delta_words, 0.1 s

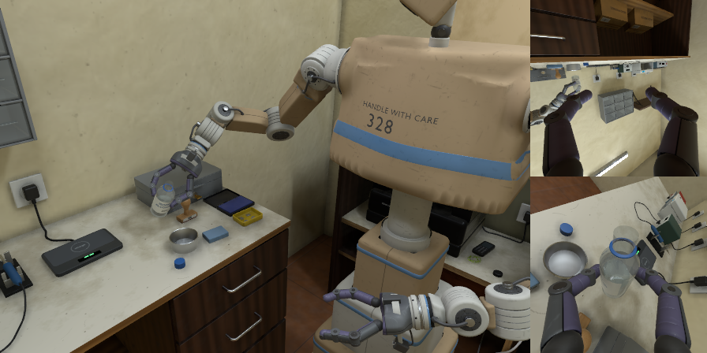R -282 521 928, -49 59 -64, -83 -54 13, 42, tips 0 -31 145, 0 28 146. L 121 561 540, -95 24 18, -20 -5 -98, 80, tips 0 49 146, 0 -48 146. Camera 1431, 0 44 90, 100 0 0

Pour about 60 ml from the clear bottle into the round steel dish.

R left 4 down 10 away 5 tipaway 6 tipleft 6 close 15t500528490i500460482 L right 0 open 1t500500500i500499500
